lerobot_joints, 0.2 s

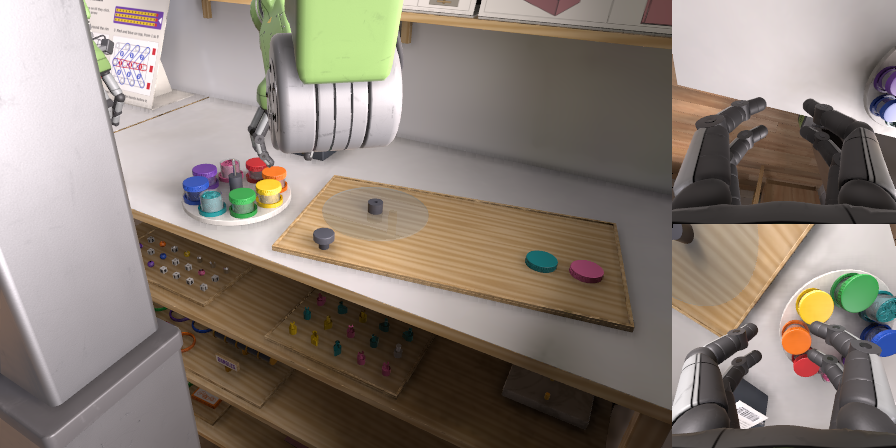R joints -42 18 37 53 127 139 26, 467 147 893, 1 1 -100, -79 61 0, 57, tips 18 -36 146, 18 37 147, -18 37 147, -18 -36 146. L joints 50 -26 87 52 60 -148 114, 328 496 934, 0 0 -100, 23 -97 0, 40, tips 18 28 147, 18 -28 147, -18 -28 146, -18 28 147. Torso joints 719. Base. Camera -256 -385 1277, 74 43 -52, 51 -86 1
{"right_j1.pos": -41.5, "right_j2.pos": 18.4, "right_j3.pos": 37.3, "right_j4.pos": 53.3, "right_j5.pos": 127.0, "right_j6.pos": 138.7, "right_j7.pos": 26.3, "right_grip.pos": 45, "right_thumb_x.pos": 18.1, "right_thumb_y.pos": -36.4, "right_thumb_z.pos": 146.2, "right_index_x.pos": 18.4, "right_index_y.pos": 36.7, "right_index_z.pos": 146.7, "right_middle_x.pos": -18.4, "right_middle_y.pos": 36.9, "right_middle_z.pos": 146.6, "right_ring_x.pos": -18.4, "right_ring_y.pos": -36.3, "right_ring_z.pos": 146.2, "left_j1.pos": 50.2, "left_j2.pos": -26.0, "left_j3.pos": 86.5, "left_j4.pos": 52.3, "left_j5.pos": 60.3, "left_j6.pos": -148.4, "left_j7.pos": 113.7, "left_grip.pos": 32, "left_thumb_x.pos": 18.2, "left_thumb_y.pos": 28.4, "left_thumb_z.pos": 146.6, "left_index_x.pos": 18.4, "left_index_y.pos": -27.8, "left_index_z.pos": 146.8, "left_middle_x.pos": -18.4, "left_middle_y.pos": -27.6, "left_middle_z.pos": 146.1, "left_ring_x.pos": -18.4, "left_ring_y.pos": 28.2, "left_ring_z.pos": 147.0, "t1.pos": 718.8, "forward.pos": 0.0, "left.pos": 0.0, "turn_left.pos": 0.0}

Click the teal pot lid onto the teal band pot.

{"right_j1.pos": -37.0, "right_j2.pos": 10.0, "right_j3.pos": 45.3, "right_j4.pos": 55.7, "right_j5.pos": 122.7, "right_j6.pos": 144.4, "right_j7.pos": 16.0, "right_grip.pos": 46, "right_thumb_x.pos": 18.4, "right_thumb_y.pos": -36.9, "right_thumb_z.pos": 146.3, "right_index_x.pos": 18.4, "right_index_y.pos": 36.7, "right_index_z.pos": 146.6, "right_middle_x.pos": -18.4, "right_middle_y.pos": 36.8, "right_middle_z.pos": 146.5, "right_ring_x.pos": -18.4, "right_ring_y.pos": -36.9, "right_ring_z.pos": 146.2, "left_j1.pos": 50.1, "left_j2.pos": -25.9, "left_j3.pos": 86.4, "left_j4.pos": 52.4, "left_j5.pos": 60.2, "left_j6.pos": -148.3, "left_j7.pos": 113.7, "left_grip.pos": 32, "left_thumb_x.pos": 18.1, "left_thumb_y.pos": 28.5, "left_thumb_z.pos": 146.9, "left_index_x.pos": 18.4, "left_index_y.pos": -27.4, "left_index_z.pos": 146.5, "left_middle_x.pos": -18.4, "left_middle_y.pos": -27.6, "left_middle_z.pos": 146.0, "left_ring_x.pos": -18.4, "left_ring_y.pos": 28.9, "left_ring_z.pos": 147.2, "t1.pos": 718.8, "forward.pos": 0.1, "left.pos": 0.1, "turn_left.pos": 0.0}
